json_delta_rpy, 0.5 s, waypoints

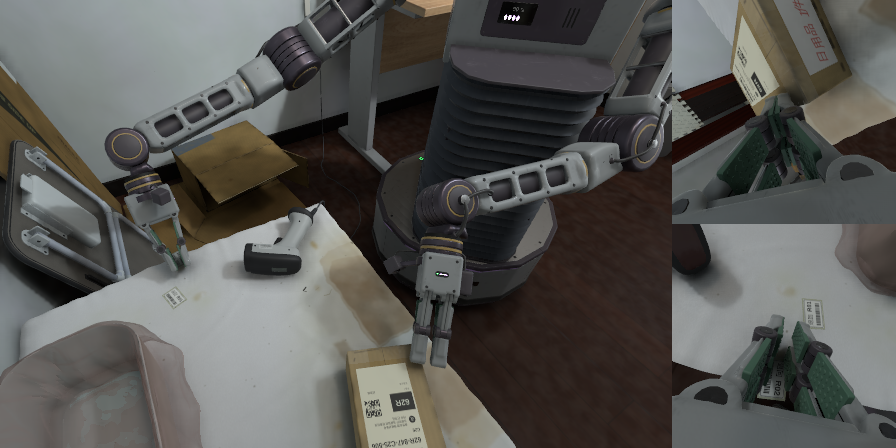R 642 -615 29, 45 48 -75, 74 -68 0, 13. L 734 -115 85, 82 6 -57, -57 -1 -82, 0. Camera 992 -193 606, -67 -17 -72, -26 97 1

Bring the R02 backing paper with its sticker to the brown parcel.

{"right": {"position": {"x": -11.1, "y": -12.0, "z": 8.6}, "rotation": {"roll": -6.2, "pitch": 5.8, "yaw": -0.3}, "grip": 0.39}, "left": {"position": {"x": -0.1, "y": 0.0, "z": -3.6}, "rotation": {"roll": 0.3, "pitch": 0.3, "yaw": 0.0}}}
